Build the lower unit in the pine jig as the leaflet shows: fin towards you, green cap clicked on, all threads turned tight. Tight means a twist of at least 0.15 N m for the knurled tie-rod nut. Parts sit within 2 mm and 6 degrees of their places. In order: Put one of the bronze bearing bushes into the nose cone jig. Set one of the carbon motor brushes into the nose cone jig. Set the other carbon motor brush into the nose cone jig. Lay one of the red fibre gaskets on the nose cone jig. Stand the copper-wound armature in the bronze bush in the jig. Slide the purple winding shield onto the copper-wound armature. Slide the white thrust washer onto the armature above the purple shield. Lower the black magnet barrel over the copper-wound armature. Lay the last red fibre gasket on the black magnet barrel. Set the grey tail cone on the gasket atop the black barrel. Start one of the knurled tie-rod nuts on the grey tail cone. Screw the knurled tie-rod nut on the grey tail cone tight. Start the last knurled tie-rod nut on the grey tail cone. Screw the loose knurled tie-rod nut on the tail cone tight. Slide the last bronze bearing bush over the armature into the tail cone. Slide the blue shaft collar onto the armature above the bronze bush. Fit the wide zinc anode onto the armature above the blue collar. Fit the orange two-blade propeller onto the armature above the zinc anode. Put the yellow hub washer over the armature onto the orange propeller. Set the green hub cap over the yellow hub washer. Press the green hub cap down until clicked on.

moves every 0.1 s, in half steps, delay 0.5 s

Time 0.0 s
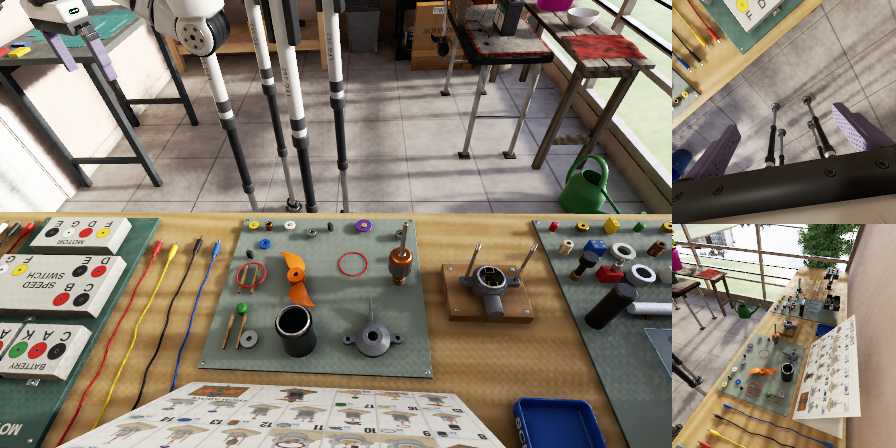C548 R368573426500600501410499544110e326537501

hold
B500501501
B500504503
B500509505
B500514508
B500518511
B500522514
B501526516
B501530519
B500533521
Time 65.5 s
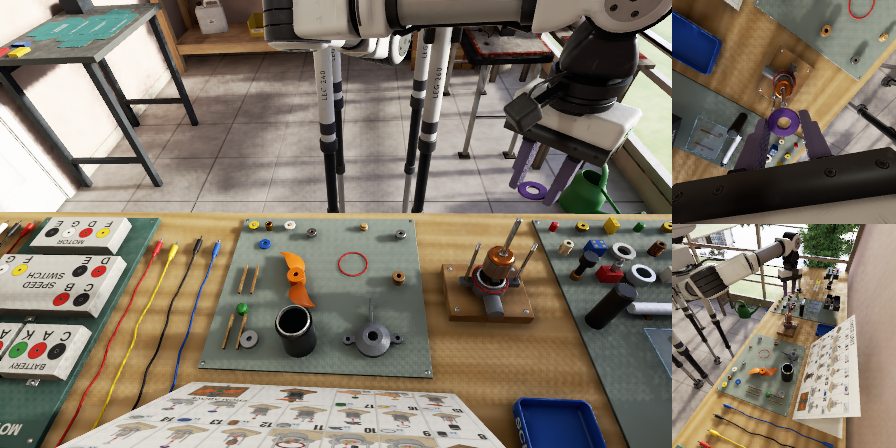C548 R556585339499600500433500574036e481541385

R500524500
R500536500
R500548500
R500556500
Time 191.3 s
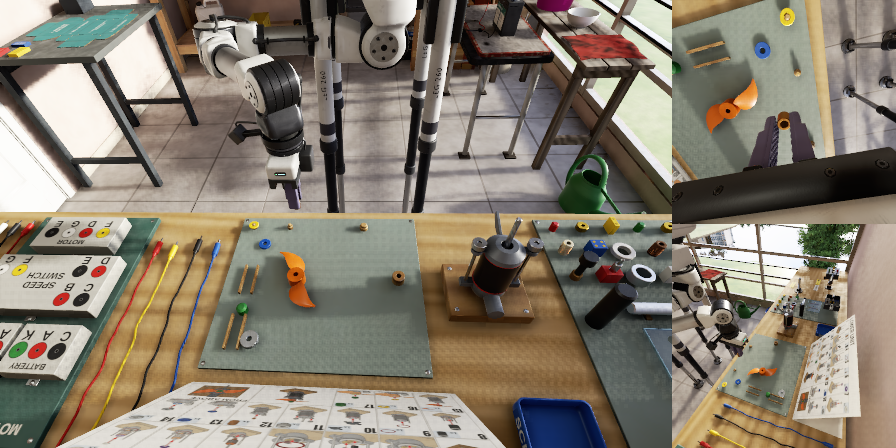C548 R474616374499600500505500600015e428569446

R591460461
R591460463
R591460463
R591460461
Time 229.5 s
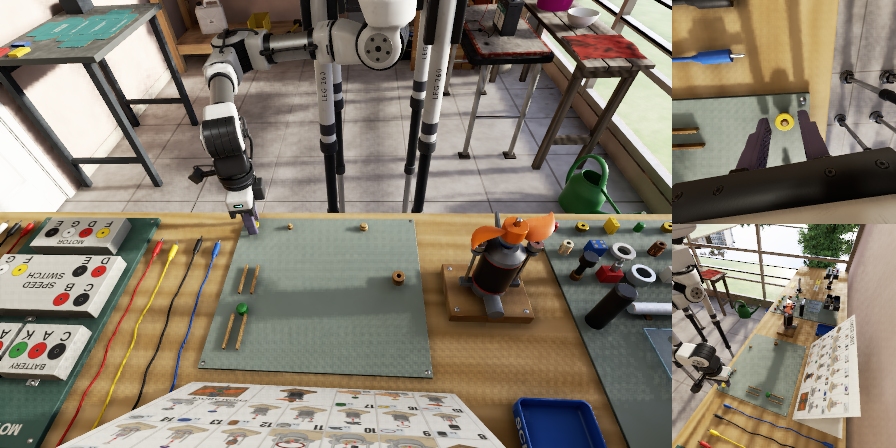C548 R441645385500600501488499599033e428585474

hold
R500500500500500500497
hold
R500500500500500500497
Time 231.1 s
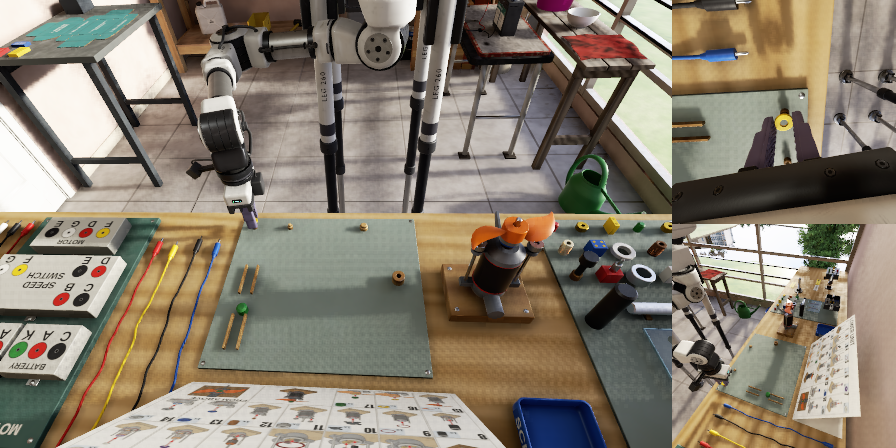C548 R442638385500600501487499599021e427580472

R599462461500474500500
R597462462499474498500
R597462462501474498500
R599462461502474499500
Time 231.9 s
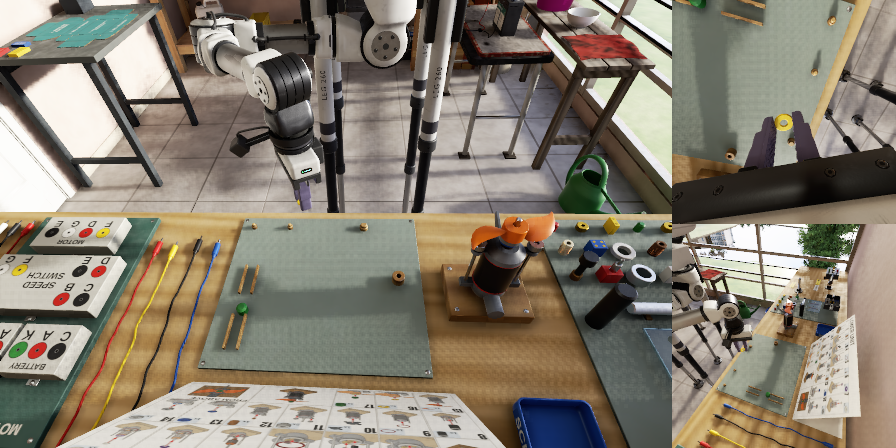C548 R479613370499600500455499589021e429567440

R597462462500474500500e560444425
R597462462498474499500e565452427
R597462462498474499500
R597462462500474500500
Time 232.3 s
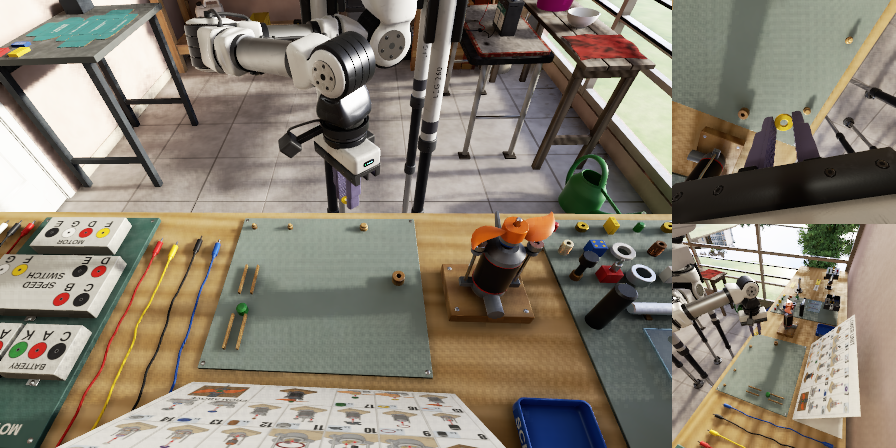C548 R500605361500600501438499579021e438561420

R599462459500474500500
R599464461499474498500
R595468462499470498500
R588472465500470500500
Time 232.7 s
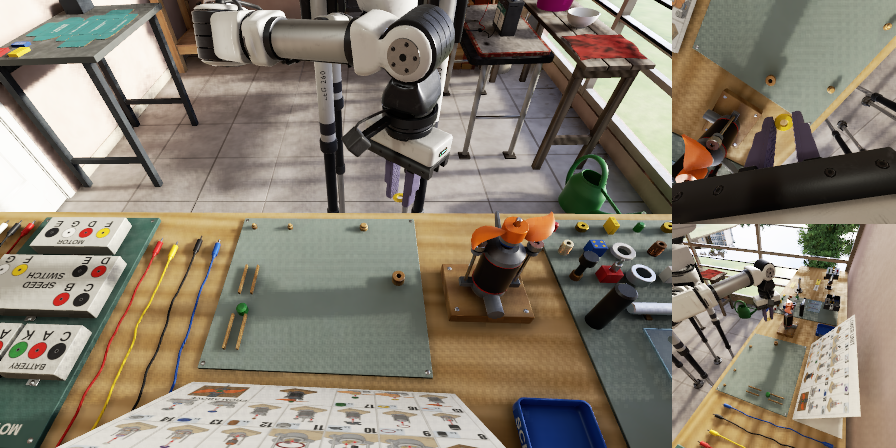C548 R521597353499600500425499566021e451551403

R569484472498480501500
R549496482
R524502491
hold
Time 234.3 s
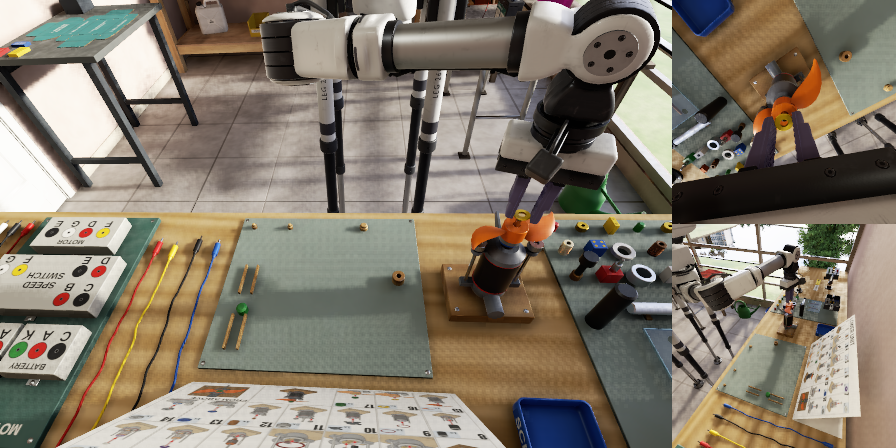C548 R556596339499600500408499539021e479551382

hold
hold
R500502500502500499508
hold
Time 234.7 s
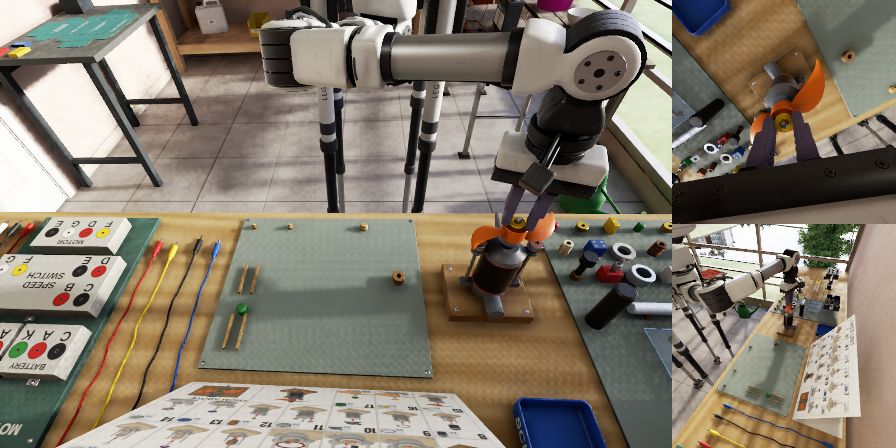C548 R556599339499600500408499539021e478552382

R500502500500500500500
hold
hold
hold
R498490501
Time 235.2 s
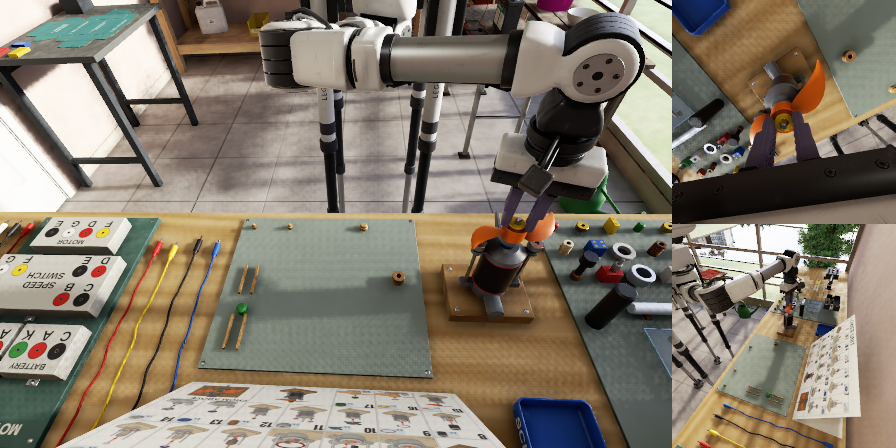C548 R556599339500600501408499539021e478552382

R494466500
R472450498
R437452497
R409476495500500500507
R396508494
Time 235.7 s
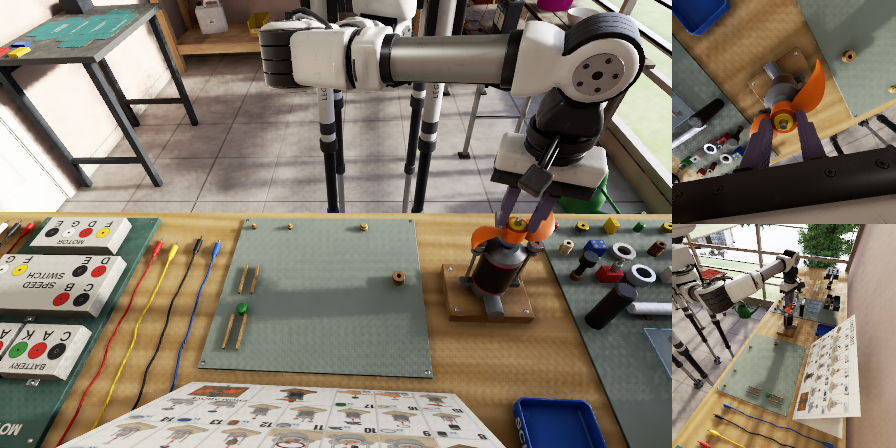C548 R556598339500600501408499539029e478552382

R394530493
R394538493
R396540492
R396540492
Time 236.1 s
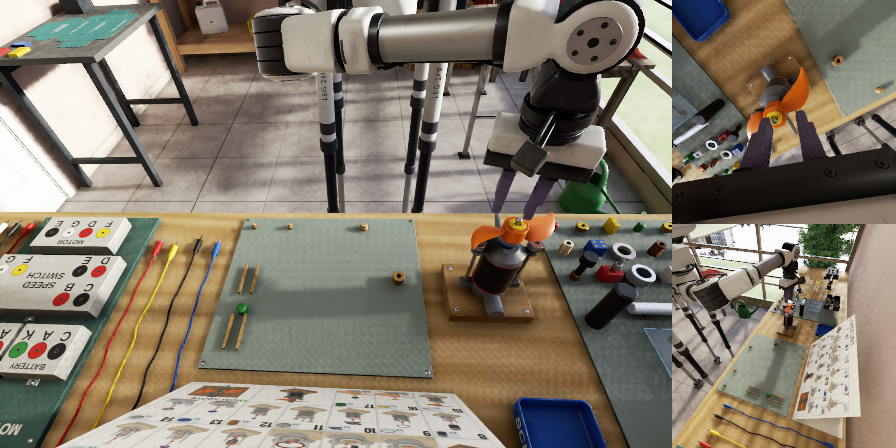C548 R546589338500600500408499539029e471549387

R396540494
R396540494
R396540494
R396540492
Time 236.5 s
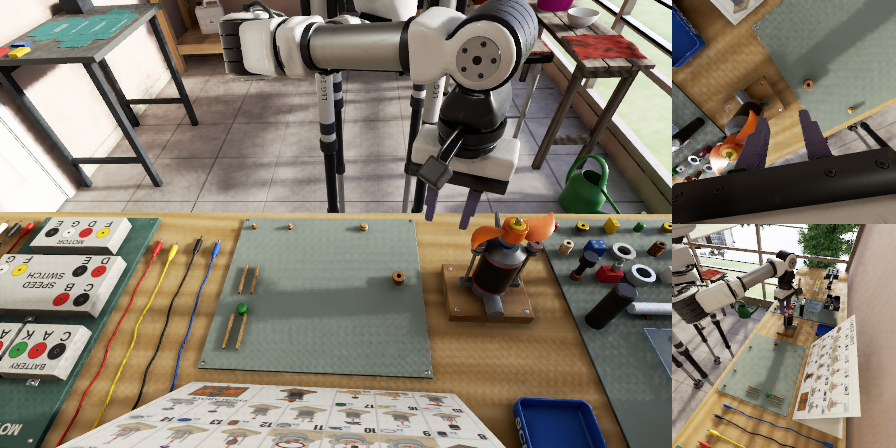C548 R524596337500600501408500538036e456555397

R396540494
R396540494
R395540495
R394540493
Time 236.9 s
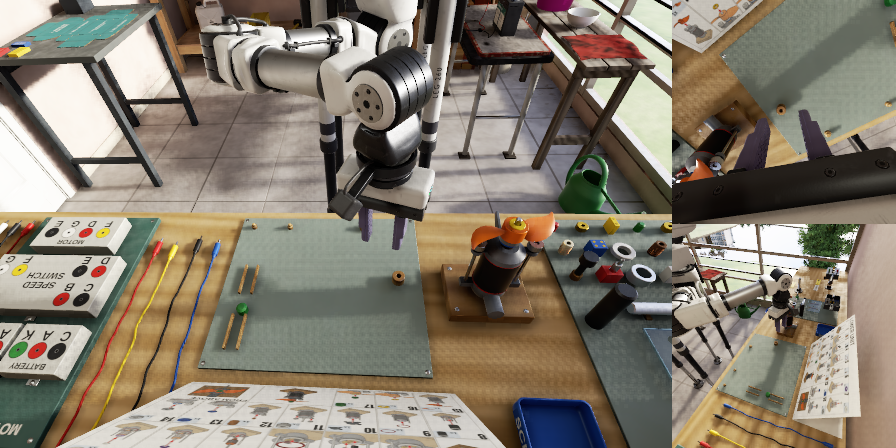C548 R502604336500600501408500538036e446561407

R396542492
R398544494
R403550495
R411560494
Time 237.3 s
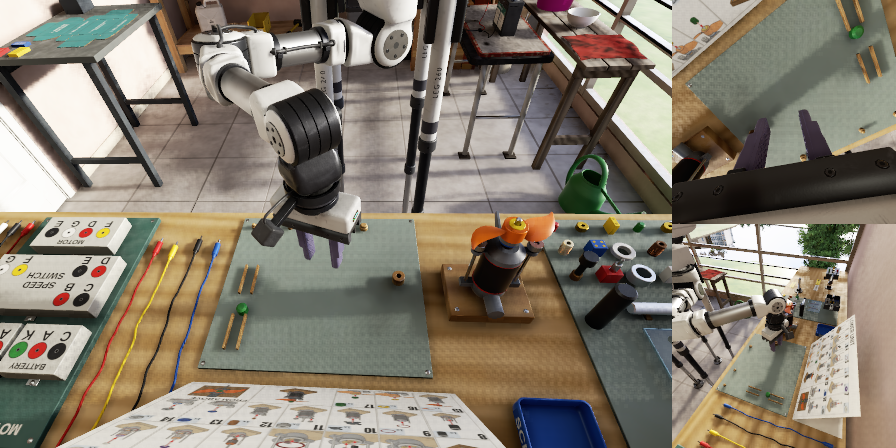C548 R479613335500600501408500538036e439566415

R430560495
R460554499
R483538499
hold
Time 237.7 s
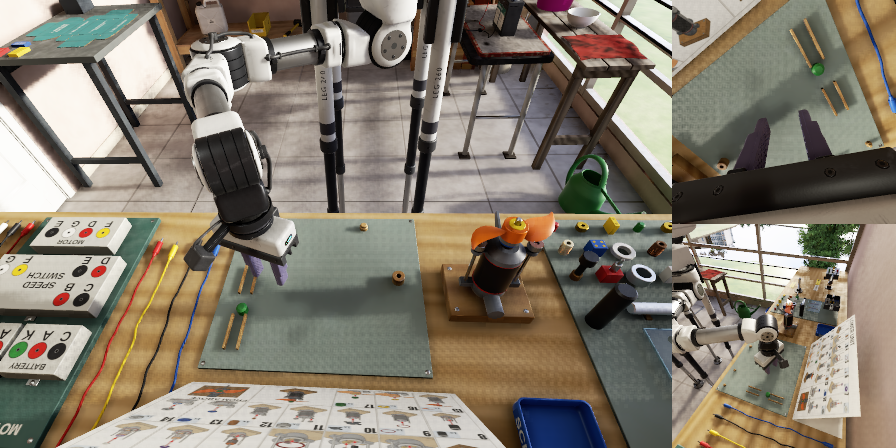C548 R457622334500600501408500538036e436571421

hold
hold
hold
R500506500500492500500
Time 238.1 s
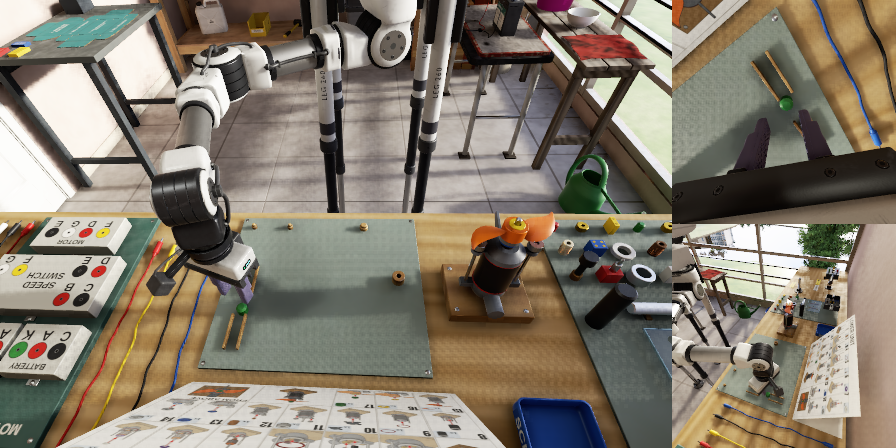C548 R445634333501600501408500538036e435577422

R501512502500482500500
R501516504501472502500
R501520504501466502500
R499526504500468500500
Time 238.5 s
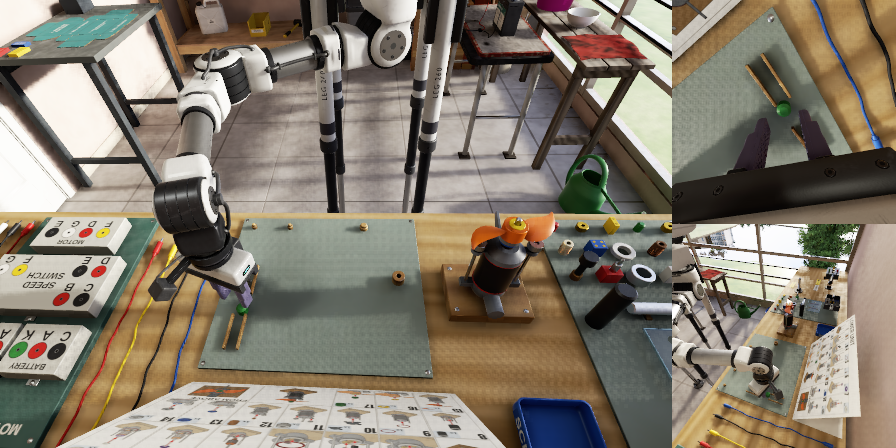C548 R444635333500600501408500538036e435577422

R499532502500474500500
R501532502500486500500
R502528499
R500516500
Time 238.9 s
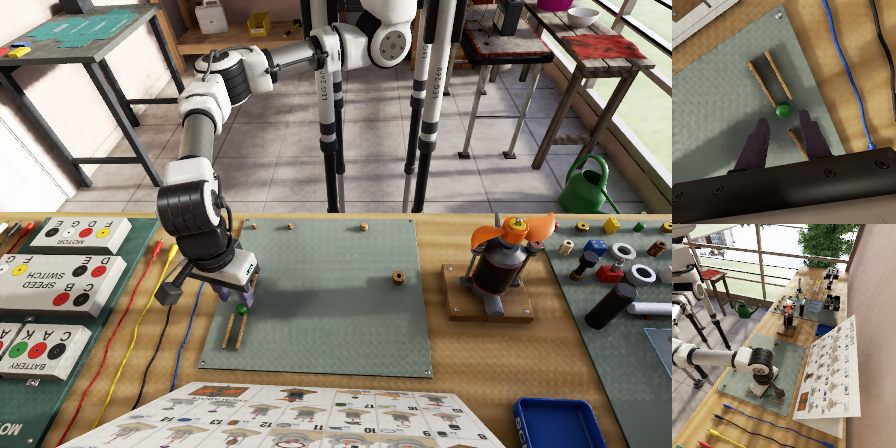C548 R444638333500600501403499524036e435578422

hold
hold
R500500500500500500477
hold
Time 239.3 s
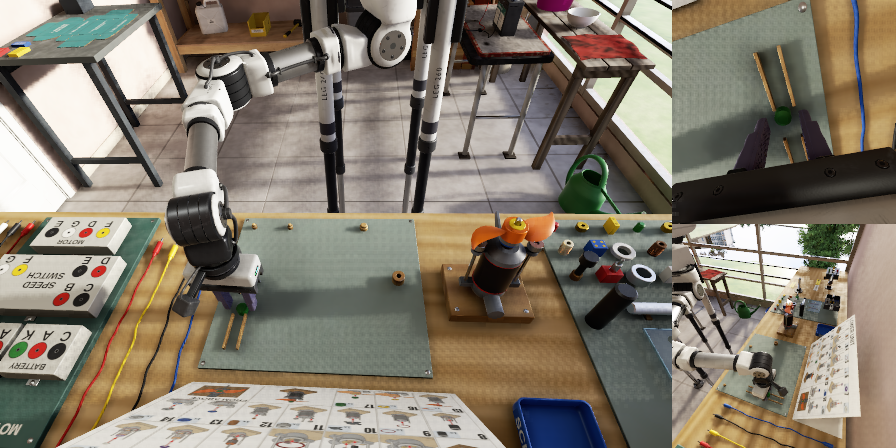C548 R445644334500600501400500508036e435581423

hold
hold
hold
hold
hold
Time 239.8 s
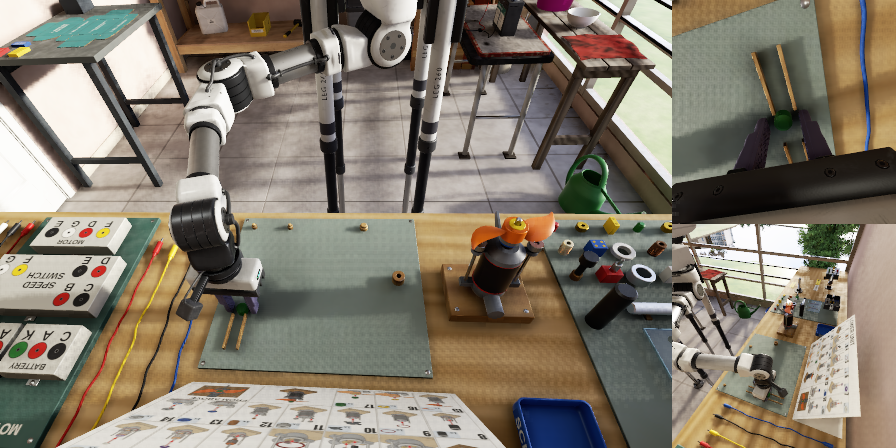C548 R444646334500600501400499509035e435581422

R500500500500500500490
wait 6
R502474501
R509448502
R528424502
R551416502
R571420502e507466488
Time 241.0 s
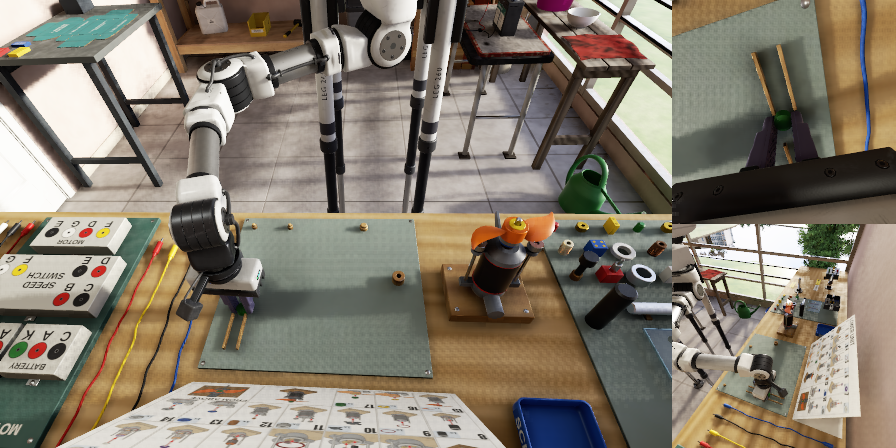C548 R444646334500600501400499509019e435581422

R588432504
R599444505
R602452506
R604458506
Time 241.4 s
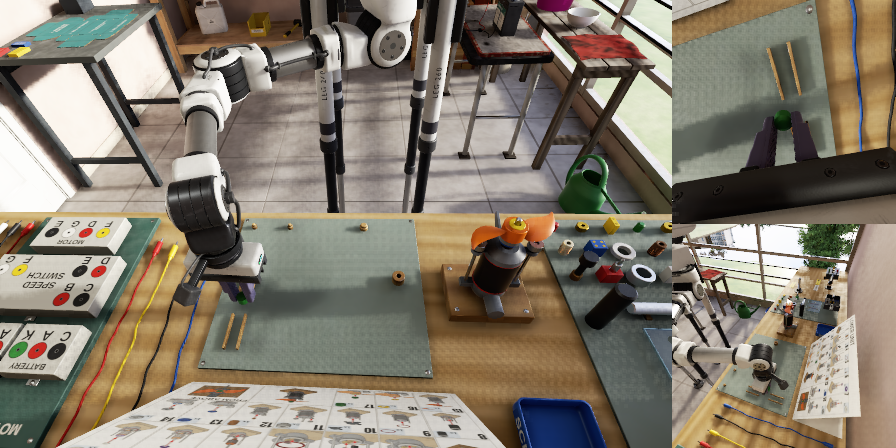C548 R450631334499600501400499509019e435574422

R604458506
R606458507
R606458507499500498500
R604458506
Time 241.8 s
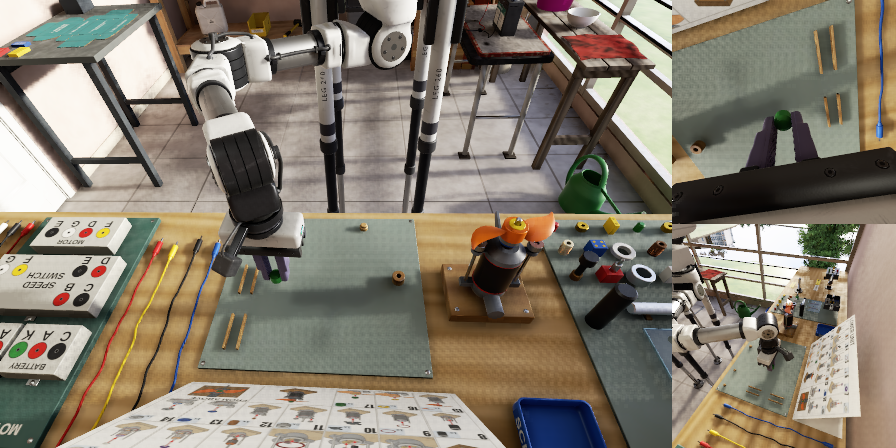C548 R470618335499600501400499509019e438568418

R604458506
R604458506
R605456505
R604458506
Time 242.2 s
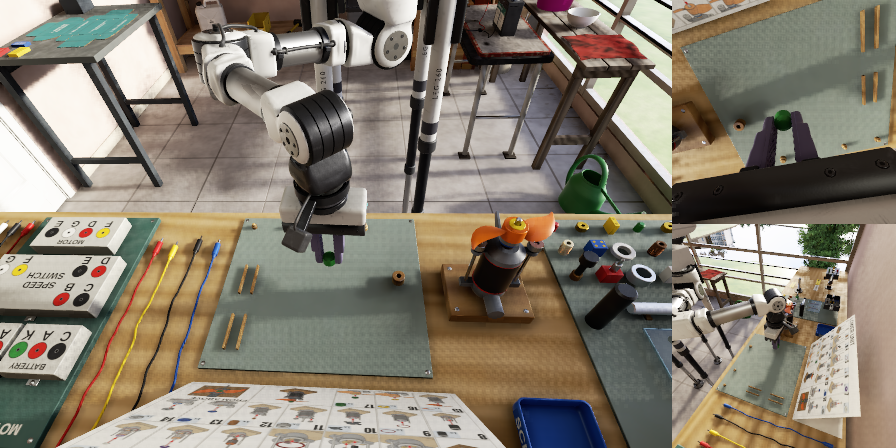C548 R493609336499600501400499509019e443562410

R604458506
R604458506
R604458506
R604460506
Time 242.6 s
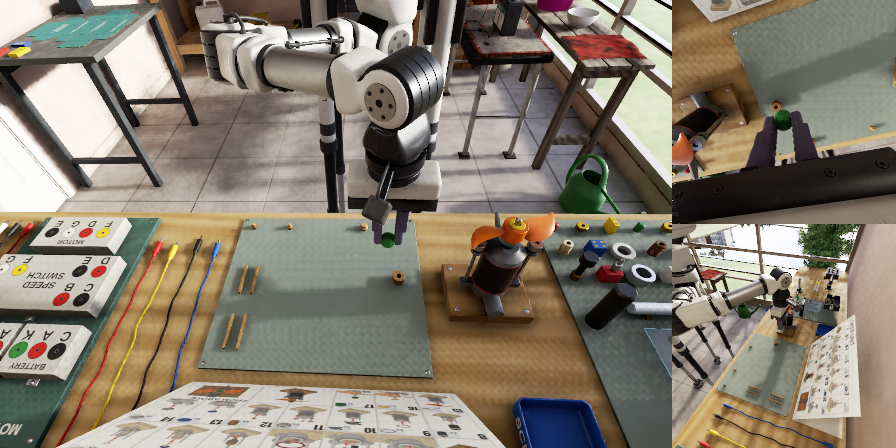C548 R515600337499600501400499509019e453556400

R599466505
R578480505
R553494504
R528502502
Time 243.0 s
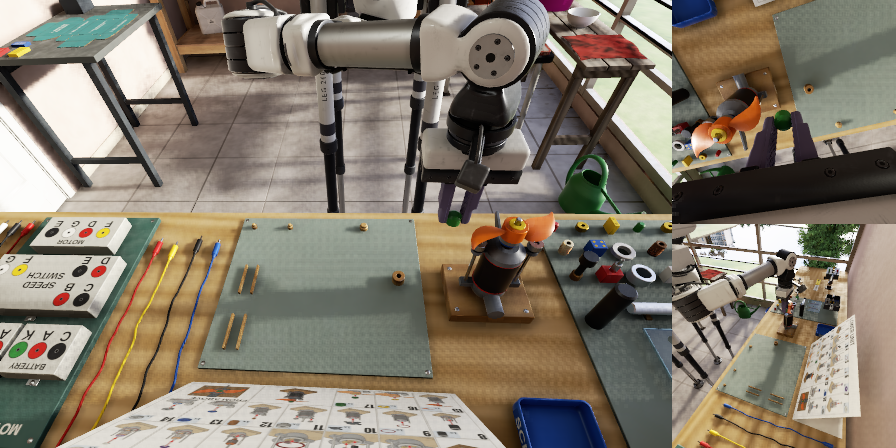C548 R537591339499600501400499509019e467550390

hold
hold
hold
hold
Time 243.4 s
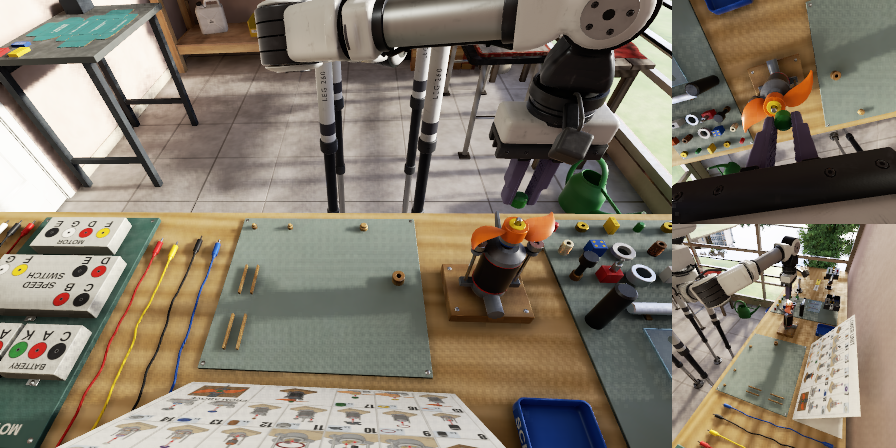C548 R554586339499600500400499509019e479546384

R499522498
R499542498
R499542498
R500530500
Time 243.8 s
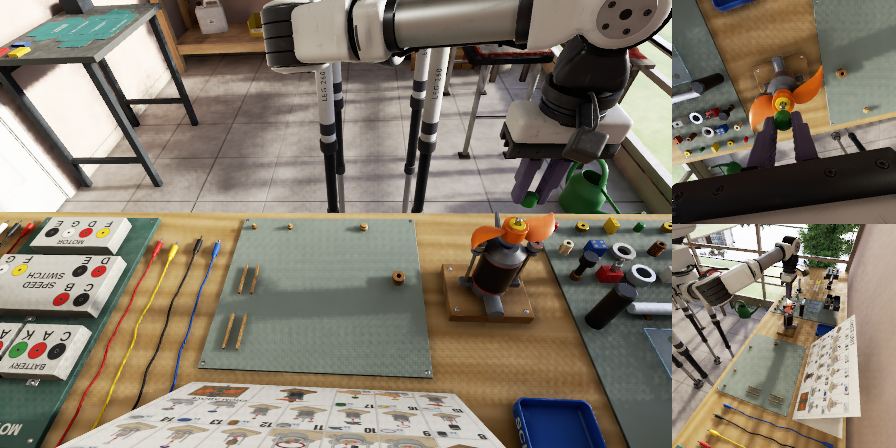C548 R556587340499600500400499509019e480546384

R500520500
R500516500
R500516500
R500514500
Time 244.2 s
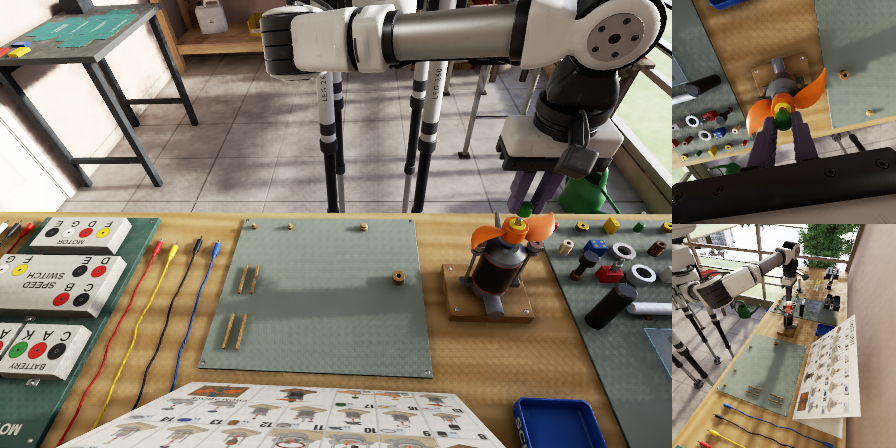C548 R555593339499600500400499509019e479550383

R500518500
R499522498
hold
hold
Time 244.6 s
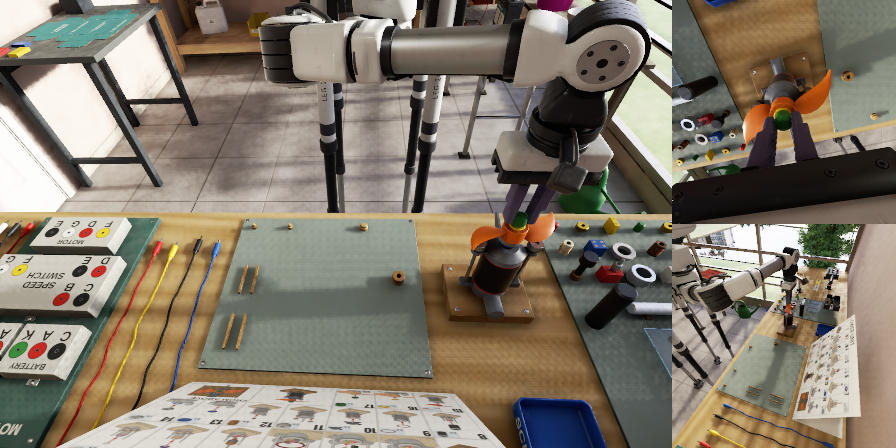C548 R556596339499600500400499509019e478551383

R498512499
R498502499502500501510
R499500498502500499508
hold
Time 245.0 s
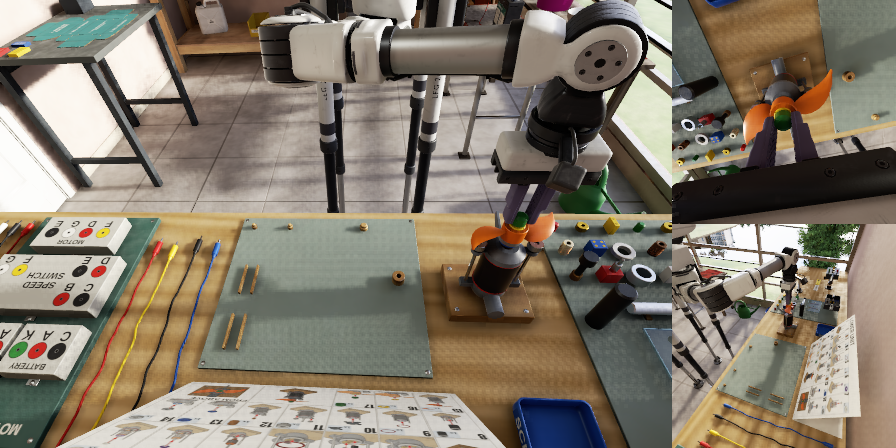C548 R556596339500600499400500509019e478551383

hold
R500496500
R500486500
R500476500
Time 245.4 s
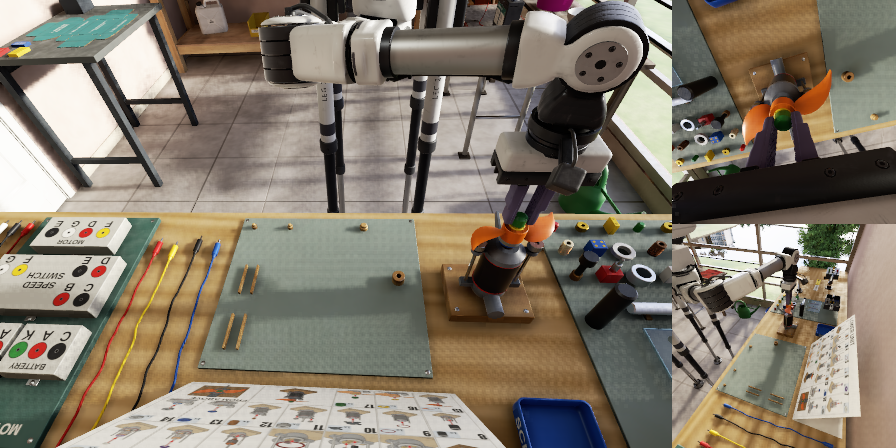C548 R555596339500600500400500509023e478551383

R500472500
R500476500
R500486500
hold
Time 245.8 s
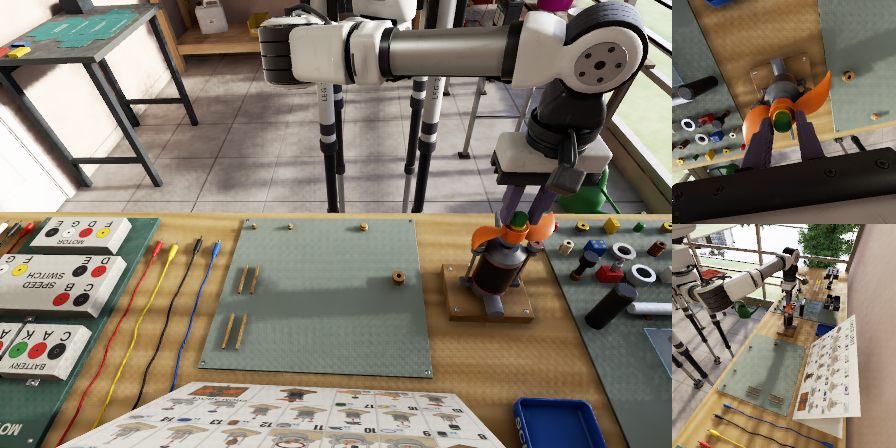C548 R555595339500600501400500509027e478551383

hold
R500500500500500500473
hold
hold
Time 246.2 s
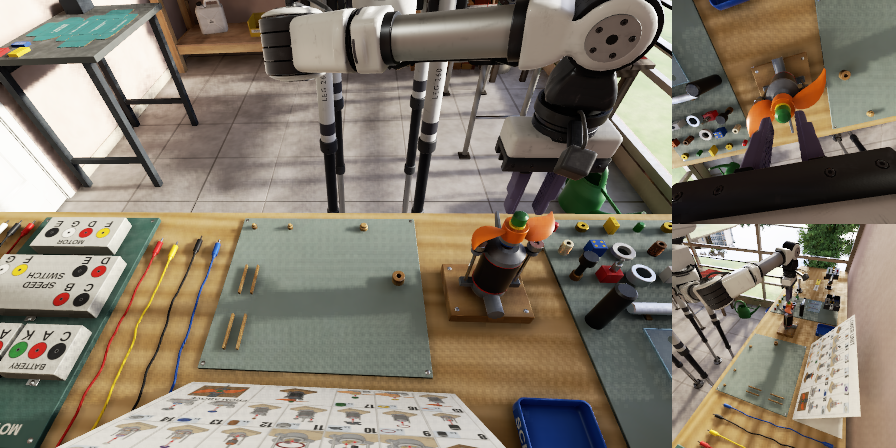C548 R555591339500600500400500509027e479549383

hold
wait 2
R500502500
R500506500
R500510500
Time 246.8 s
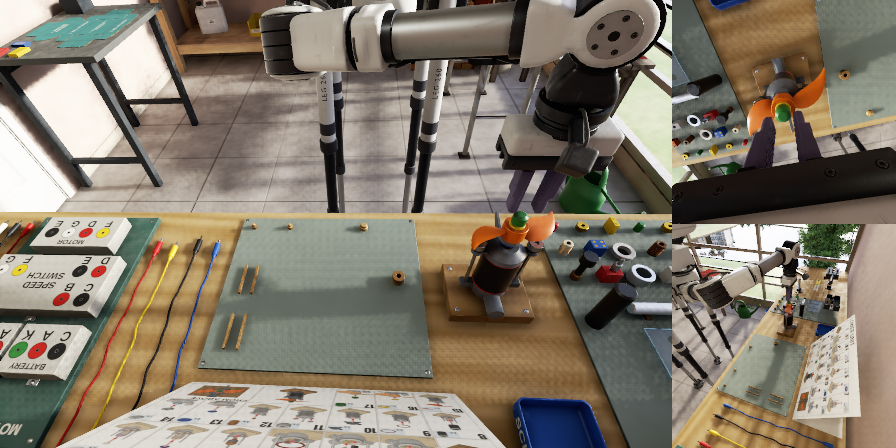C548 R555590339500600500400500509008e479549383

R500512500
R500512500
R500512500
R500512500
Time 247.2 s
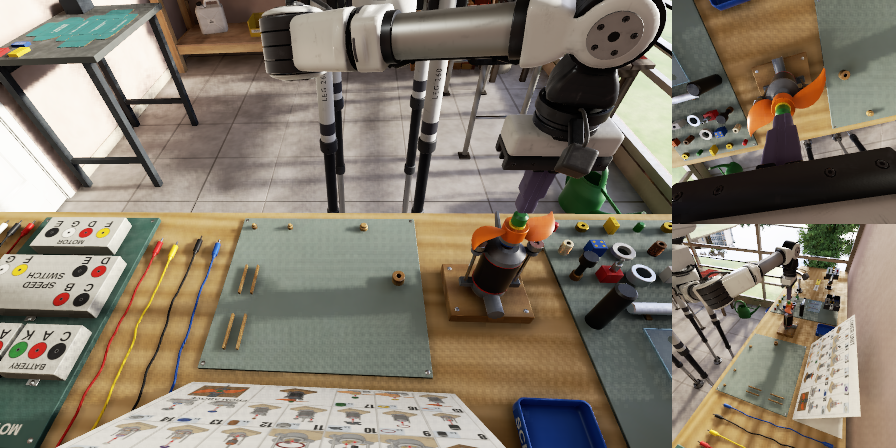C548 R555591339500600500400500509000e479549383

R500514500
R500520500
hold
hold
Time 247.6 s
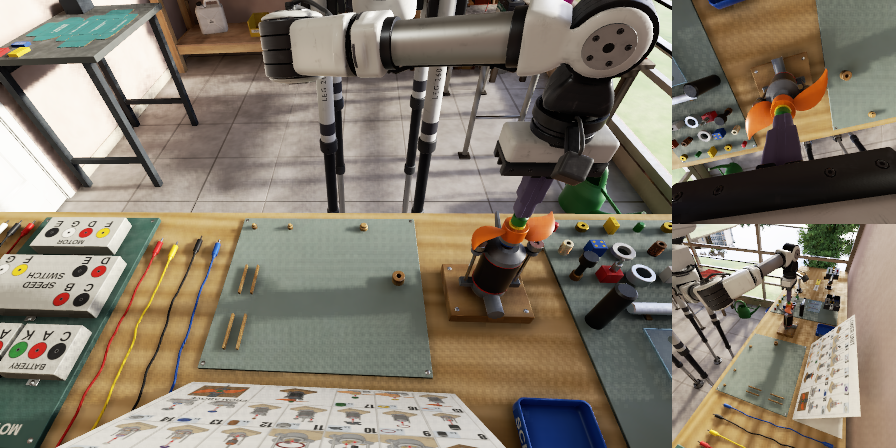C548 R555593339500600500400500509000e479550383

R499520498
hold
hold
R500524500
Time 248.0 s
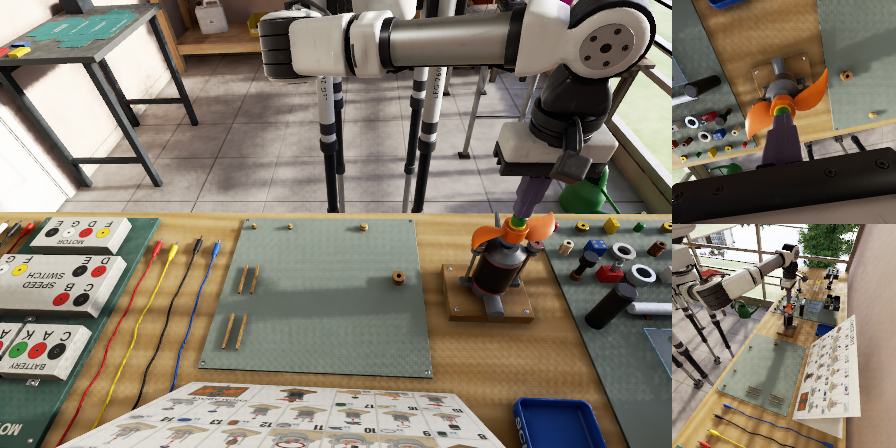C548 R555593339500600500400500509000e479550383

R500528500
R499532498
R499534498
R499536498
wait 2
R500512500
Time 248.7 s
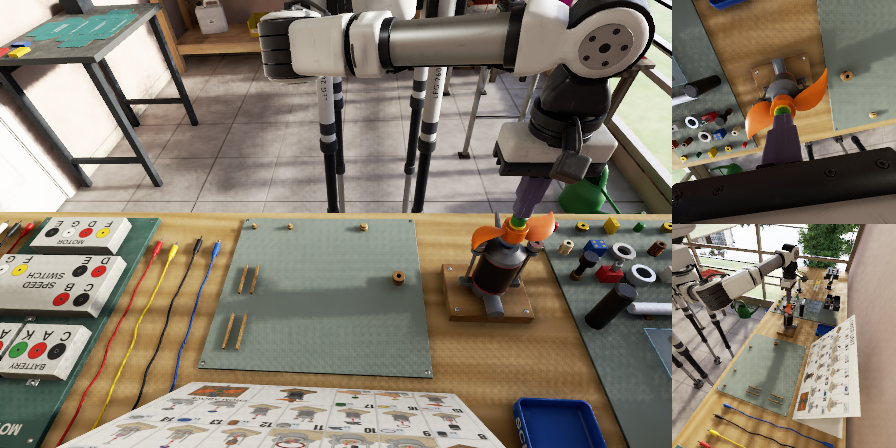C548 R555593339500600499400500509000e478550383

R498486501
R487450512
R471420529500498500540
R452426545500498500540
R440448552501500502540
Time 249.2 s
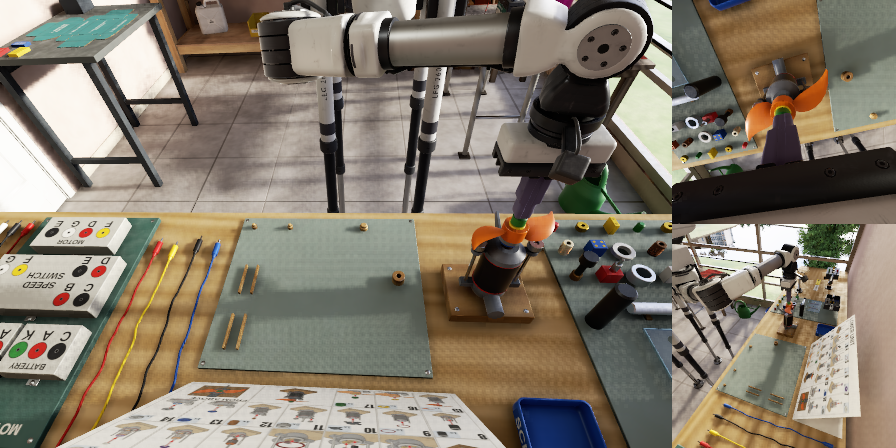C548 R555593339500600500400500509000e479550383

R447468546501502502540
R462478536502500499540
R481488520502500499529
hold
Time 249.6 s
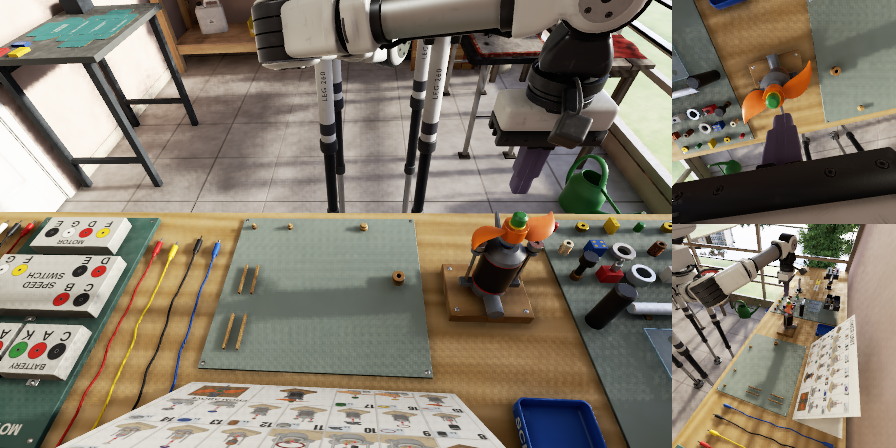C548 R550581345500600500400500508000e474544388

hold
hold
hold
hold
